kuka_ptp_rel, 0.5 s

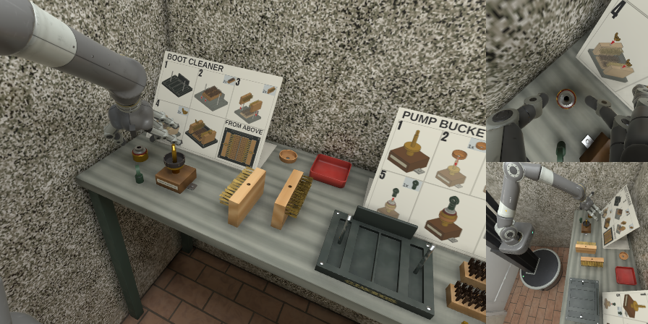R joints -54 37 -33 95 38 40 29, 648 383 77, 33 33 -89, 71 -70 0, 67, tips 0 -46 176, 30 117 163, 0 44 178, -30 118 162. Torso joints 689. Base. Camera 106 -239 586, 72 35 -60, 47 -88 6

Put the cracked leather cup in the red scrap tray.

PTP_REL {A1 -4.53, A2 -8.11, A3 -7.32, A4 2.97, A5 -8.76, A6 4.49, A7 7.47}
GRIP(67.9)
SET_index({index_x 0.0, index_y 2.7, index_z -2.0})
SET_ring({ring_x 0.0, ring_y 2.2, ring_z -1.9})
